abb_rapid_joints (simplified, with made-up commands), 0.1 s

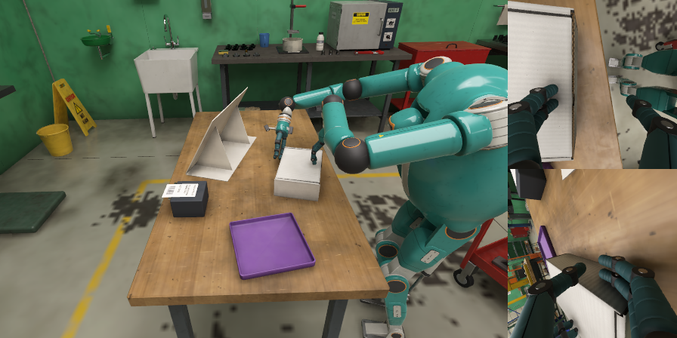R joints 69 37 -57 54 116 -63 105, 594 -72 865, 4 73 -68, -3 -68 -73, 18, tips 0 -18 146, 12 17 147, -12 17 147. L joints 77 32 -64 103 81 -90 85, 376 -9 902, -8 -12 -99, -100 -1 8, 100, tips 0 59 146, 12 -57 147, -12 -58 146. Torso joints 482. Base. Camera 414 1014 1495, 21 -81 -54, -97 -24 -2
T_ROB_R: MoveAbsJ [68.9,37.1,-57.1,53.5,115.6,-62.6,105.4], v10, fine, tool0;
T_ROB_R: g_MoveTo 17.7;
T_ROB_R: Set_thumb [0.0,-17.9,145.7];
T_ROB_R: Set_index [11.5,16.8,146.9];
T_ROB_R: Set_middle [-11.5,17.1,147.1];
T_ROB_L: MoveAbsJ [77.3,32.2,-64.0,103.5,81.3,-90.4,84.8], v10, fine, tool0;
T_ROB_L: g_MoveTo 100.1;
T_ROB_L: Set_thumb [0.0,59.3,145.9];
T_ROB_L: Set_index [11.5,-57.4,146.7];
T_ROB_L: Set_middle [-11.5,-58.5,145.9];
Set_torso [481.7];
Set_base [0.0,0.0,0.0];

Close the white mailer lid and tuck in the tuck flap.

T_ROB_R: MoveAbsJ [68.8,37.2,-57.1,53.9,115.6,-62.4,105.8], v20, fine, tool0;
T_ROB_R: Set_index [11.5,16.7,146.9];
T_ROB_R: Set_middle [-11.5,16.7,146.4];
T_ROB_L: MoveAbsJ [76.7,32.0,-64.3,103.1,80.9,-90.0,84.6], v50, fine, tool0;
T_ROB_L: g_MoveTo 99.8;
T_ROB_L: Set_thumb [0.0,59.9,145.7];
T_ROB_L: Set_index [11.5,-57.8,146.7];
T_ROB_L: Set_middle [-11.5,-57.5,146.9];
Set_base [-0.1,0.0,0.0];
